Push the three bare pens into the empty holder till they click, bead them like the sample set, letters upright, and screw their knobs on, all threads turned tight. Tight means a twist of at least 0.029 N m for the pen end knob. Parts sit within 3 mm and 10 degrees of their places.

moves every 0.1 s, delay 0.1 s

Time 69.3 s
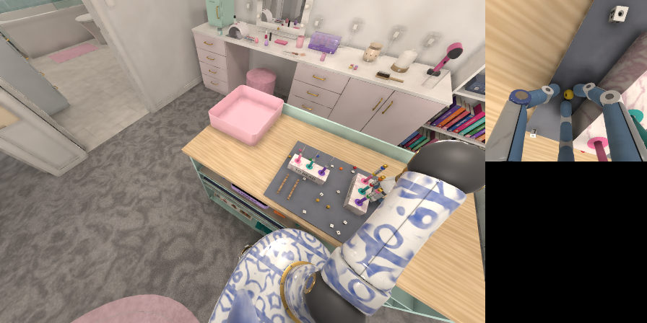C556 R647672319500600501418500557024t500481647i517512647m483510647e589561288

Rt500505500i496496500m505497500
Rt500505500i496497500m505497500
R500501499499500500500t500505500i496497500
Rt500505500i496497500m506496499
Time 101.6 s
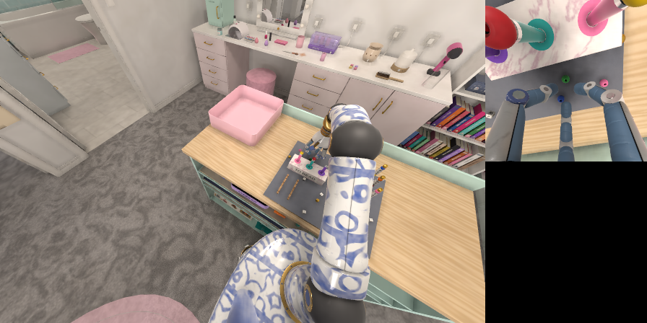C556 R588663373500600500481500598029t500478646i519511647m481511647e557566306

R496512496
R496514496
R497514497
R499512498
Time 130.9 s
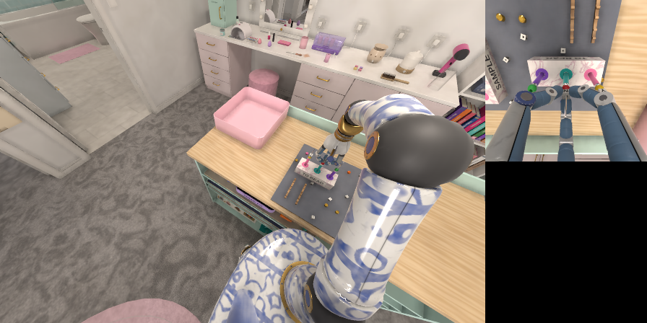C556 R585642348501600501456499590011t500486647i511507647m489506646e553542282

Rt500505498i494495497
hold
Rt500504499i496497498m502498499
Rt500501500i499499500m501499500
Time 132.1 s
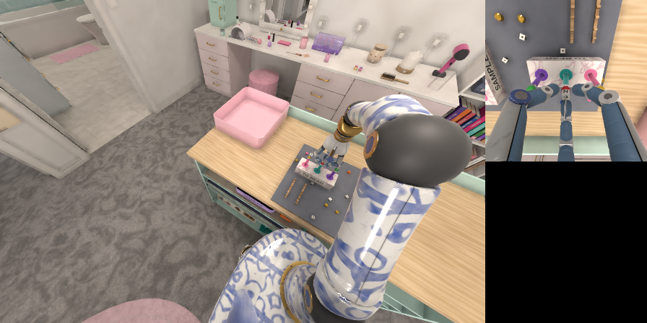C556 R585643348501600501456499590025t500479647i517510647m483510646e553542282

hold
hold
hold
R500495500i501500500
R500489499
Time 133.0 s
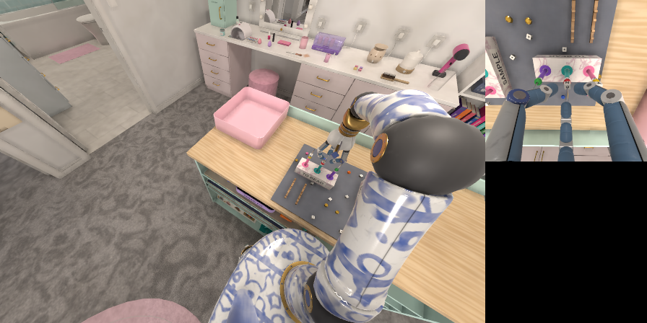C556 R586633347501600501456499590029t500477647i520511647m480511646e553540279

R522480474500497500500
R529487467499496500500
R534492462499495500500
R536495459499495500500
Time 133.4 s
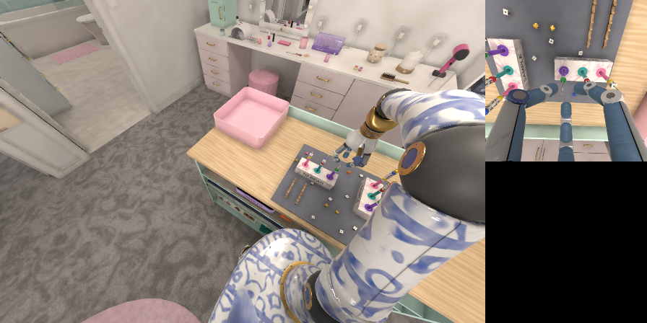C556 R594626338501600502452499588029t500477647i520511647m480511646e555536271

R536497458499495500500
R537497458499494500500
R537496458499494500500
R537496459499495500500
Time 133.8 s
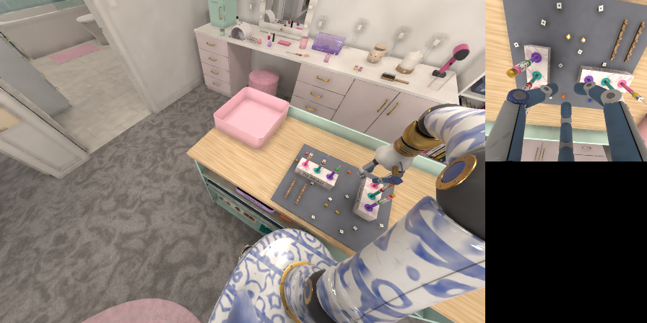C556 R612624318500600501444499583029t500477647i520511647m480511646e559533263

R537496458499495500500
R536497458499495500500e508500495
R535499459500495500500e509501498
R533502463500495500500
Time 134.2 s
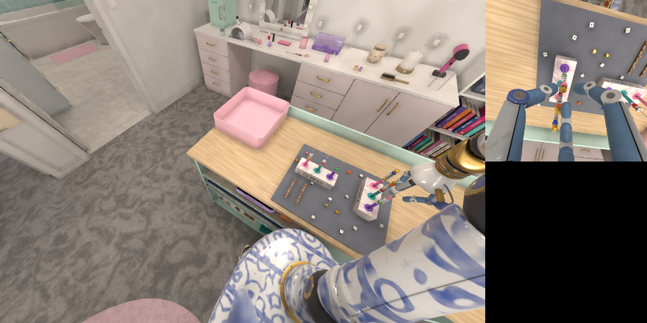C556 R627623301500600501438499578029t500477647i520511647m480511646e562533258

R528511470499495499500
R521522477499495499500
R512536486499494499500
R507546493499494499500
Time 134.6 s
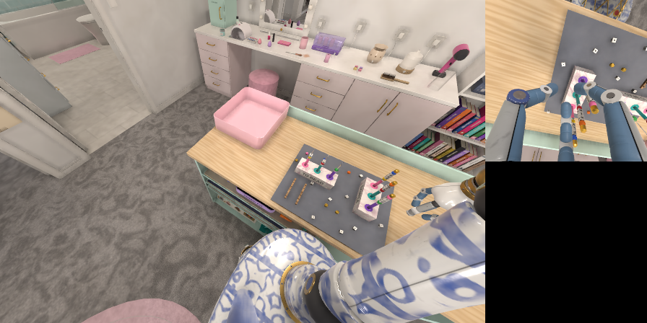C556 R638630289500600501432499574029t500477647i520511647m480511646e568534259

R503551498499495500500
R500553501500495500500
R500549501500495499500
R500541500500496499500
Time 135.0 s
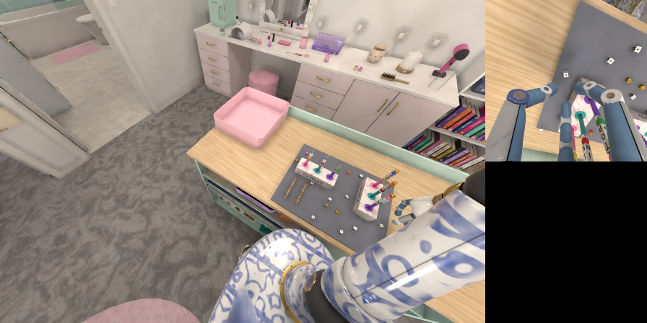C556 R639649288499600500427500568029t500477647i520511647m480511646e576539266

R499530500500497500500
R500519500
R500509500
hold
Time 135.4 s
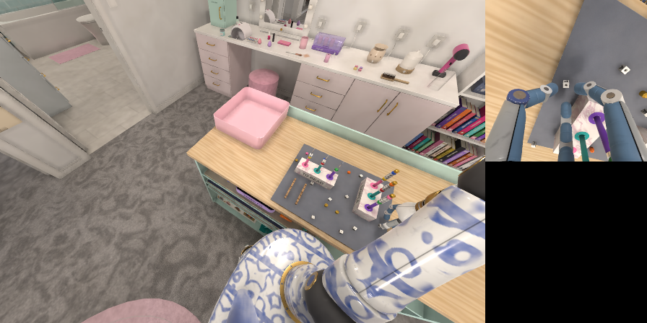C556 R639663288500600500424500565029t500477647i520511647m480511646e582544270

hold
hold
hold
R500503500
R500507501500499500500
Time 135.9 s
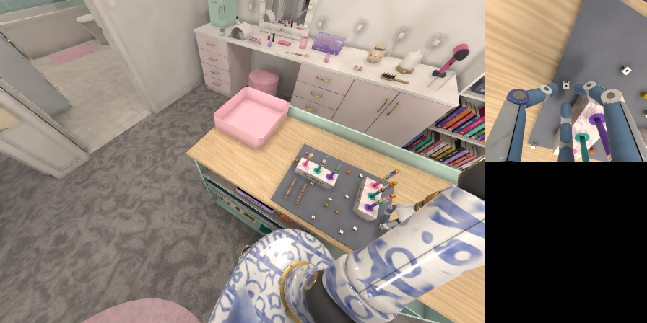C556 R639663288500600500424500565029t500477647i520511647m480511646e583544270

R500512501
R500515501500499500500
R500515501e505507507
R500512501e504506507
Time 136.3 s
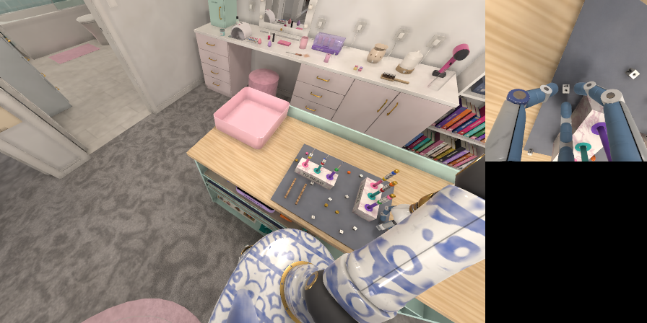C556 R639668289500600500423500564029t500477647i520511647m480511646e585547272

R499508500
R500505500
hold
hold
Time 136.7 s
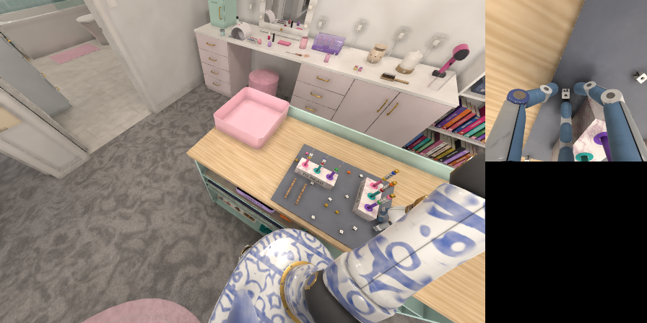C556 R639672289500600500423500564029t500477647i520511647m480511646e587549274

hold
Rt500504500i497499500m502499500
Rt500506500i495498500m504498500
hold
Rt500506500i495497500m504498500
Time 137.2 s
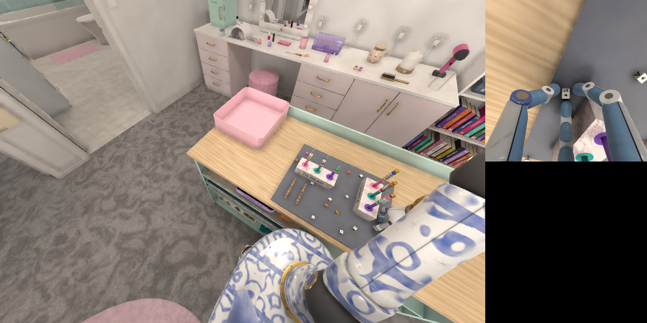C556 R639672289500600500423500564025t500480647i518510647m482511646e587549274

Rt500506500i495497500m504498500
Rt500506500i495497500m504498500
Ri495497500m504497500
Rt500500499i500499499m504497500
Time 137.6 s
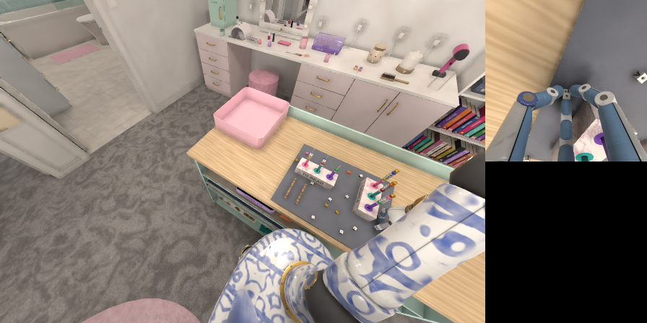C556 R639672289500600500423500564014t500487647i513508647m486508647e587549274

Rt500502499i497498499m500499500
Rt500504498i496497498m501500499
Rt500504499
R500502500
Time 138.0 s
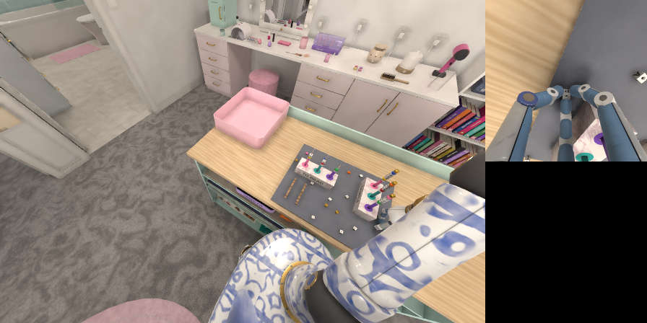C556 R639672289500600500423500564012t500487647i512508648m487507647e587549274

R500503500i497497498
R500503500
hold
hold
R500499500t500504498i496496498m503498498
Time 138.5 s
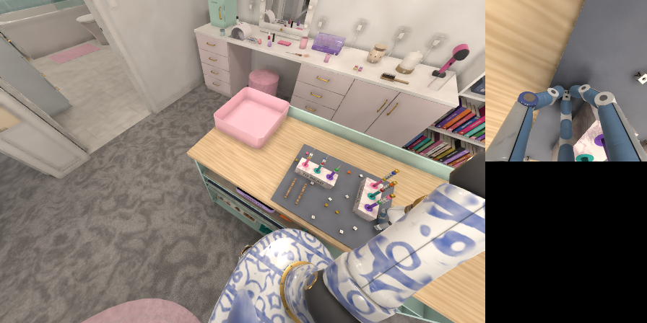C556 R639672289500600500423500564012t500488647i512508647m487507647e587549274

R500494500t500507497i492494496m507496497
R500487500
R500479500t500505498i494495497m505498498
R500470500500501500500
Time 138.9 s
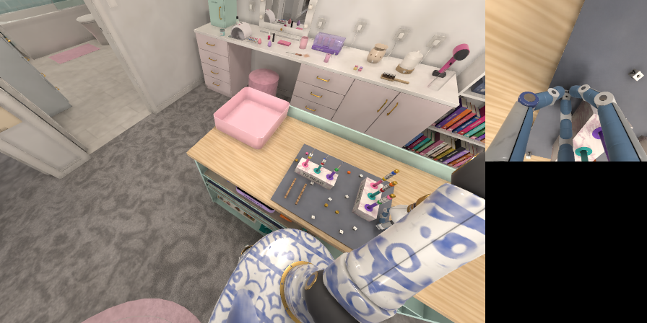C556 R639670289500600500423500564010t500489647i512508647m488507646e586548273

R500462500500502500500
R499455499500503500500i493494497
R499451500500503500500t500506497i493494496m506498497
R500447500500504500500i492493496m507497497
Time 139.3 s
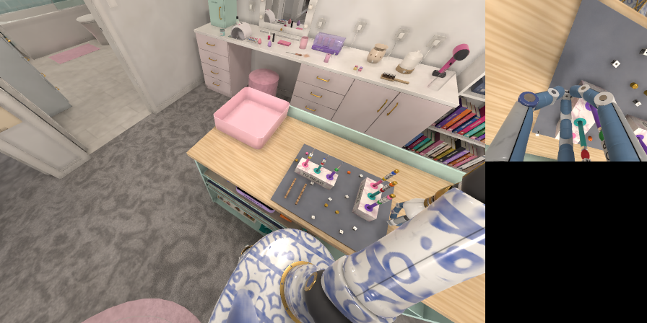C556 R639652288500600500425500567011t500488647i512508647m488507646e578541268

R500447500500504501500t500507497
R497451503499504501500
R493457509499504500500
R486468518500504500500
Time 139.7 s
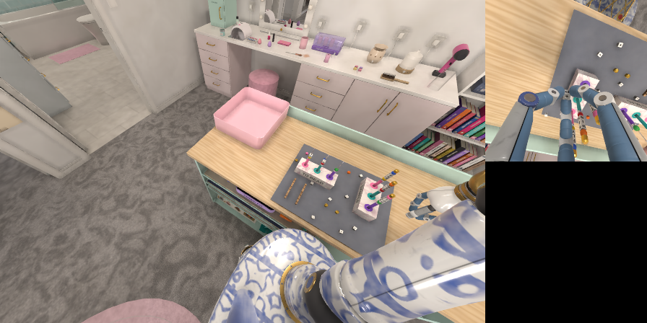C556 R638630289500600500429500571010t500489647i512508648m488507646e570535260

R480479525500504501500
R474489534500505501500
R469497540500505500500t500505498i494495497m505499498e488500509
R467501542500504500500
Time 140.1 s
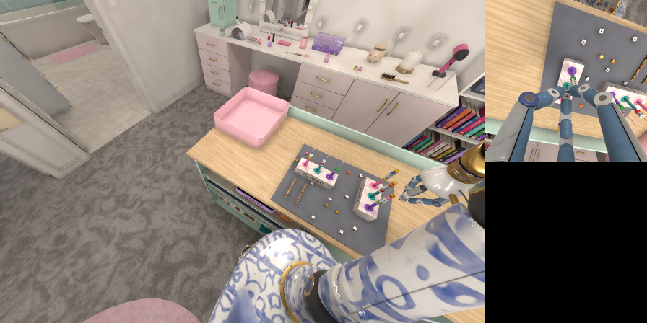C556 R629622301500600500434500575010t500489647i512507648m488507646e565533259

R466502544500504500500
R466502544500504501500i493495496
R466502543501504501500
R466502542501504500500
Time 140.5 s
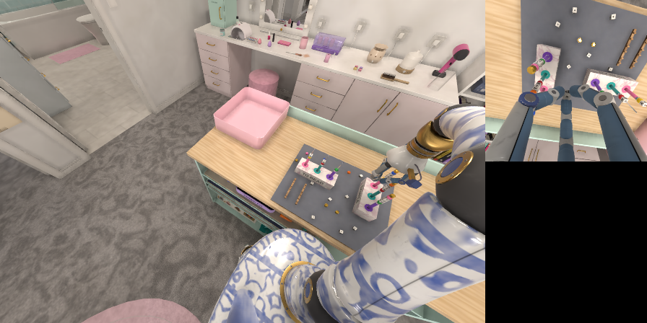C556 R614623319500600499439501579010t500489647i512508648m488507646e560534264

R468502541501504500500
R472503536500504500500
R477503529500503500500
R484504519
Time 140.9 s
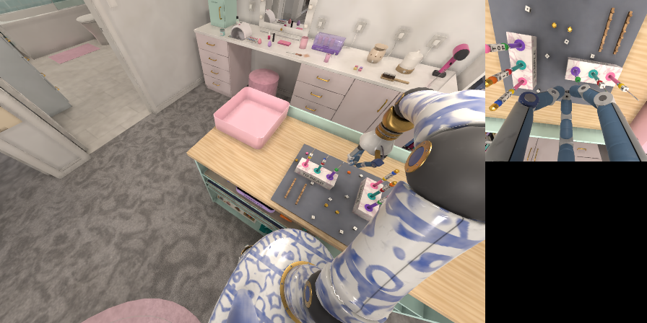C556 R603624333500600499443501582010t500489647i512508648m488507646e558536271

R491504511501501501500
R496503505
R499502501
hold
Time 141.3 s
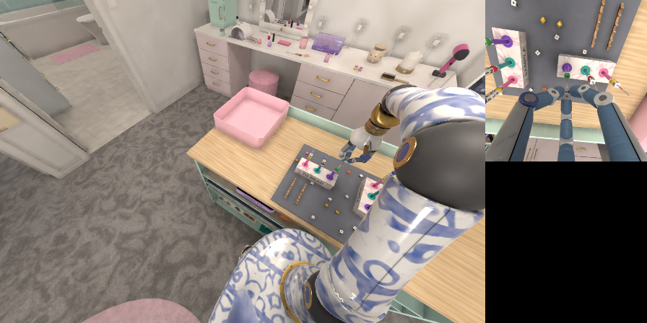C556 R598626339500600499445500583010t500489647i512508648m488507646e557538274

hold
hold
R500502500
R500504500500499500500
R500507500
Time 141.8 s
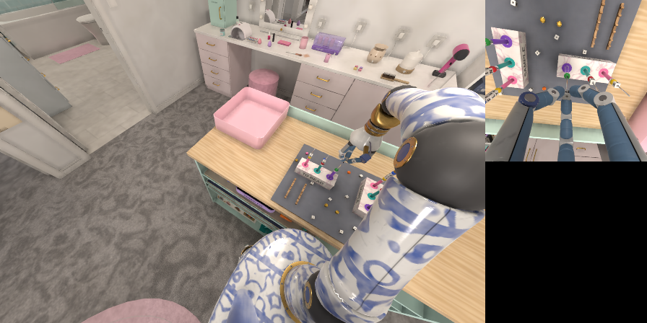C556 R598626339500600500445500583010t500489647i512508648m488507646e557538274

R500508500500498500500
R500508500
R500509500
R500513500
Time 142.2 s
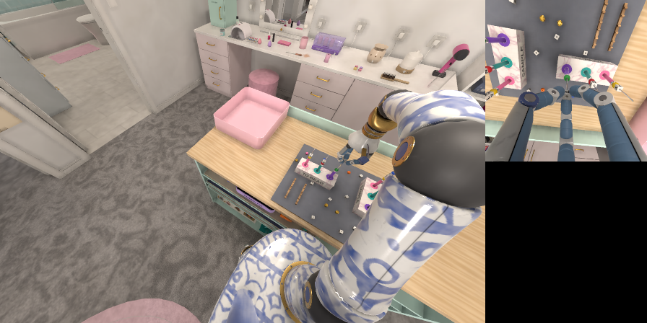C556 R598629339500600499443500582010t500489647i512508648m488507646e557538275

R500517500
R500521500e499505509
R500524500
R500520500
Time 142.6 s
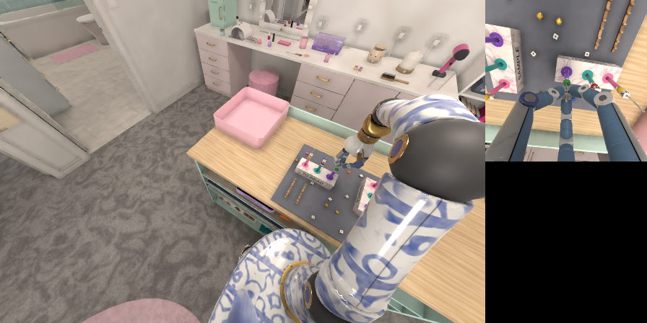C556 R598636339500600499443500582010t500489647i512508648m488507646e558540278

R501513500
R500506500
hold
hold
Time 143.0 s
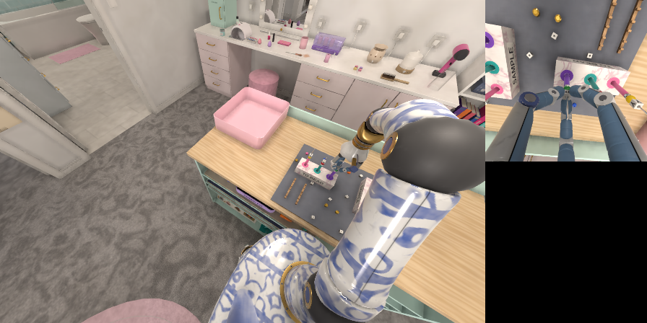C556 R598643339500600499443500582010t500489647i512507647m488507646e558541280

Rt500503498i494496497
Rt500501499i498499499m502500499
Rt500499500i501500500m499500500
Rt500499500i501501500m499501500
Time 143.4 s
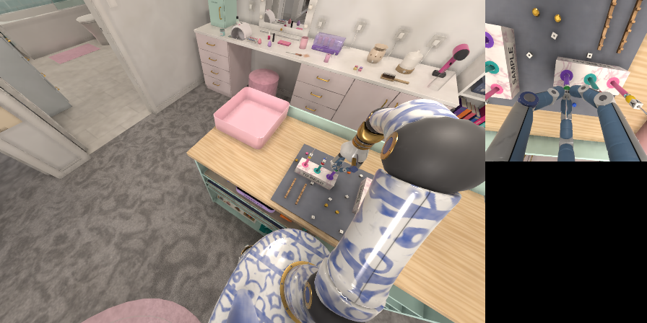C556 R598642340500600500443500582011t500488647i512508648m488507646e558541280

Rt500498500i502501500m498501500
Rt500497500i502501500m498502500
Rt500493500i504502500m495503500
Rt500491500i506503499m493504500
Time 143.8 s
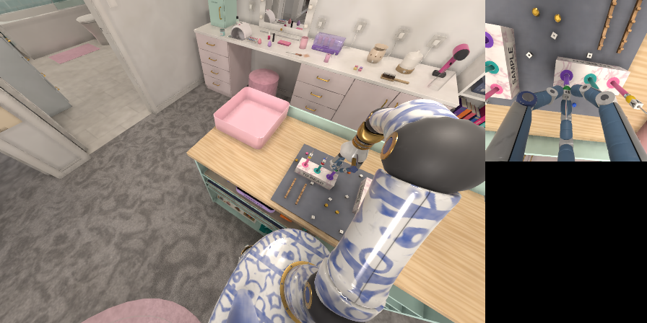C556 R598643340500600500443500582015t500486647i514509648m486508647e558541280

Rm495502500
Ri503501499
hold
hold
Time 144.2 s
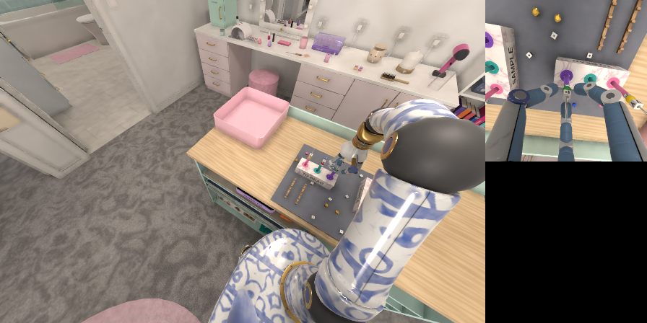C556 R598643340500600500443500582029t500478647i519511647m481511646e558541280

R500499500
R500495500
R501489500
R502480500
R504473501
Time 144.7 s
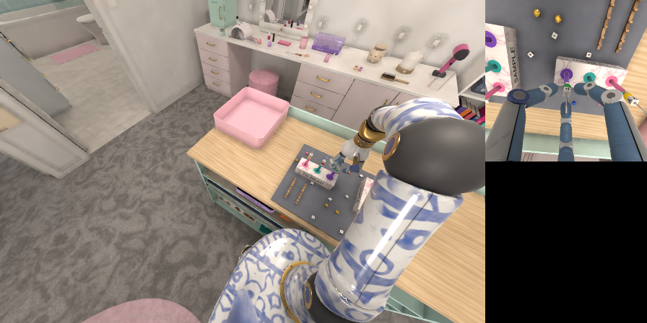C556 R598639340500600500443500582029t500477647i520511646m480511647e558541279

R511470503
R520472505
R533478509
R543485512
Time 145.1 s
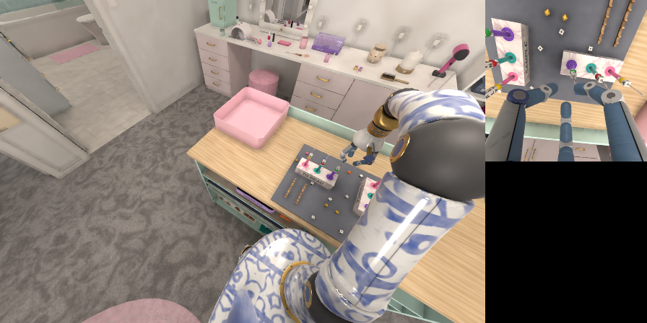C556 R604627341500600500443500582029t500477647i520511646m480511647e559540277

R550491514
R552494513500501499500
R552499511500504499500
R549505508500509499500
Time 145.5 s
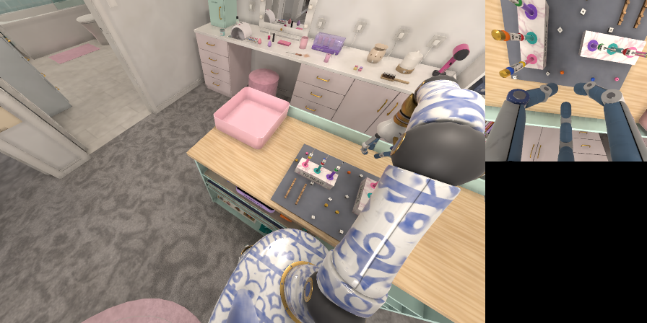C556 R625623347500600499444501583029t500477647i520511646m480511647e570548286

R546514502501517499500
R543522497501525499500
R539530492501532499500
R536536489501537499500
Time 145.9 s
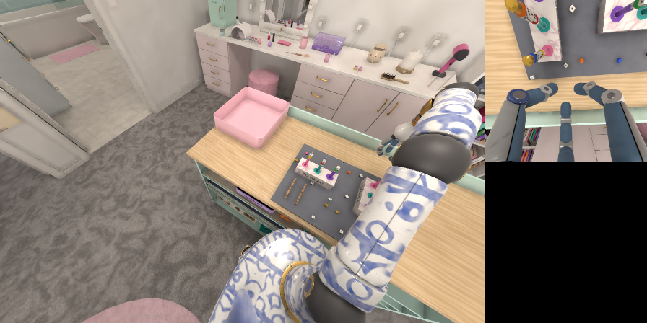C556 R642629347500600499464501593029t500477647i520511646m480511647e583561292

R536539486501539499500
R537540485501540499500e521530506
R537540486501540499500
R535538487501539499500
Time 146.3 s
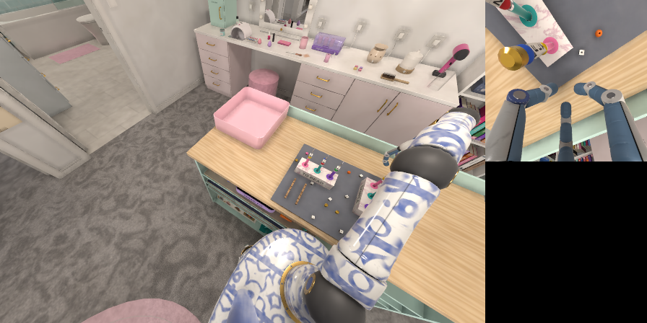C556 R659647341500600499526501597029t500477647i520511646m480511647e592573294

R531534488501535499500
R527530490500530499500
R519521493500522499500
R513514495501514499500
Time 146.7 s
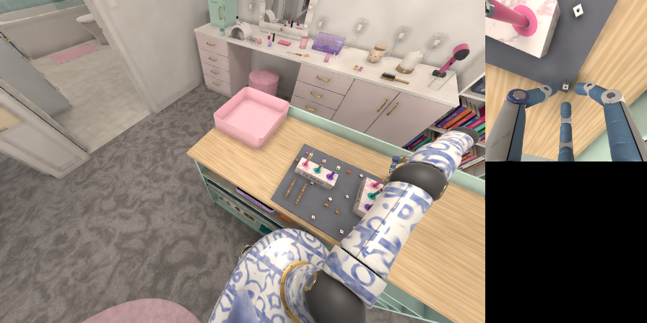C556 R670659337500600500564501577029t500477647i520511646m480511647e603588294

R506506498501507500500
hold
hold
hold
